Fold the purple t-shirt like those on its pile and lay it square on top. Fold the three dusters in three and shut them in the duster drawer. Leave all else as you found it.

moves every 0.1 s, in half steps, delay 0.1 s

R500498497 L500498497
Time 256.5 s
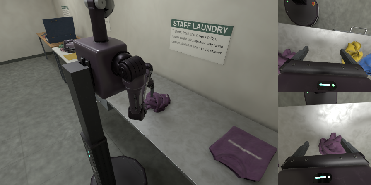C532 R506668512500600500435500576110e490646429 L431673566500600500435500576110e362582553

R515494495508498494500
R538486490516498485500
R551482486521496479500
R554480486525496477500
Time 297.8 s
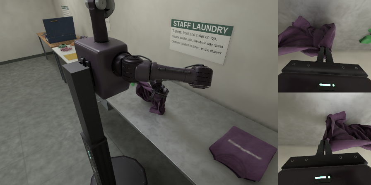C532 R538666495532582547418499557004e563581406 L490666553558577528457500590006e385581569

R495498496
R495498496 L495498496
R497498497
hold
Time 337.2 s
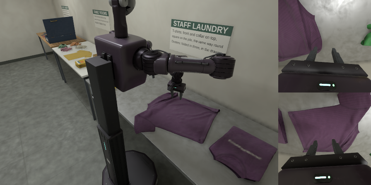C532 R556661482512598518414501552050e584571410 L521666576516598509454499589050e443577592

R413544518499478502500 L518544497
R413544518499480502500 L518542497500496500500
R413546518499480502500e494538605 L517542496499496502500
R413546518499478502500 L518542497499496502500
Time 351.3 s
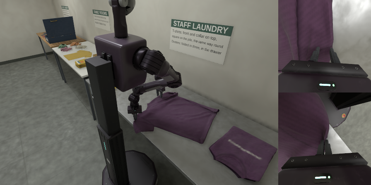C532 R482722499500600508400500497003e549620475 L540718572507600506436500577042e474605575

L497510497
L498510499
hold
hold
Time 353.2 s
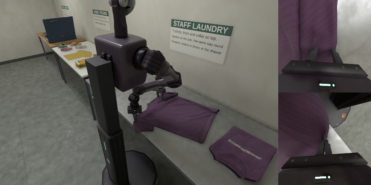C532 R482722499500600508400500497003e549620475 L541721570507600506437500577046e476607572

L500500497500500500492
L500500497
hold
hold
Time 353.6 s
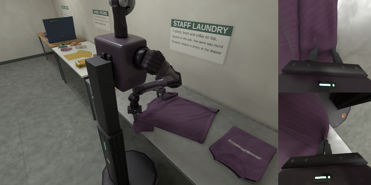C532 R482722499500600508400500497003e549620475 L541721570507600506437500577038e477608572

L498500499
L498502499
L500502497501500498492
hold
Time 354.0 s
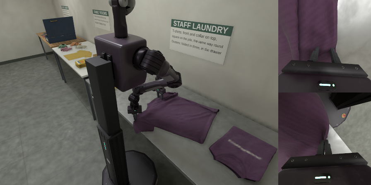C532 R482722499500600508400500497003e549620475 L541722570507600506437500577031e477608572

L498502499500500500500
hold
L497502497500500500492
hold
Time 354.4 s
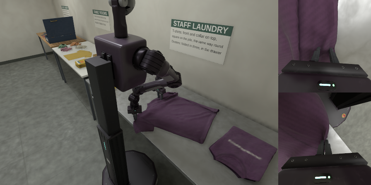C532 R482722499500600508400500497003e549620475 L541722570507600506437500577024e476608572

hold
hold
L497500497500500500492
hold
L498502499
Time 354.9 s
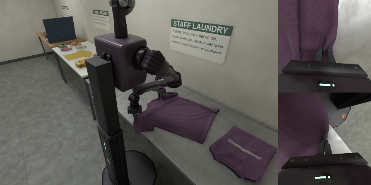C532 R482722499500600508400500497003e549620475 L541722570508600506437500577014e476608572

hold
L498502499502500501494
hold
L497502497500500500500
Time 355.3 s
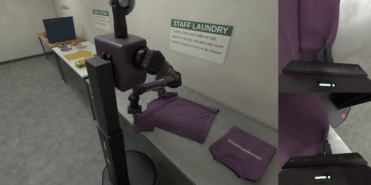C532 R482722499500600508400500497003e549620475 L541722570507600506437500578007e477608572

hold
L497502497500500500495
hold
hold
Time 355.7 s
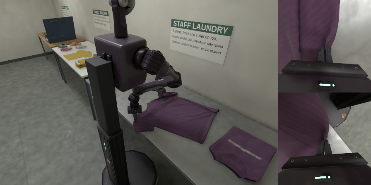C532 R482722499500600508400500497003e549620475 L541722570508600506437500577004e476608572

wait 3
R500502497e504514480
Re507538448
Re506552426
Re500552418
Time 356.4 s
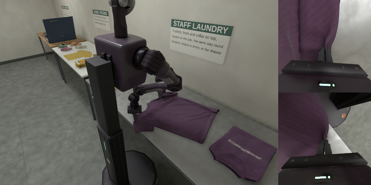C532 R482722499500600508400500497003e550624470 L541722570508600506437500577004e476608572

Re491548416
Re485544419
Re480540422
Re476534424
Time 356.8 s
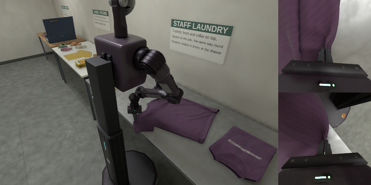C532 R482722499499600508400500497003e546637448 L541722570508600506437500577004e476608572

Re473528427
Re472522434
R500502497501500498500e471518438
Re472512444
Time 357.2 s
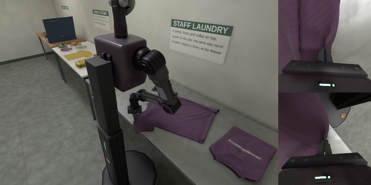C532 R482722499499600508400500497003e540641437 L541722570507600506437500577004e476608572

Re472510450 L498500499
R499486502 L500486503
R498466506 L506466508
R495456509 L511454512
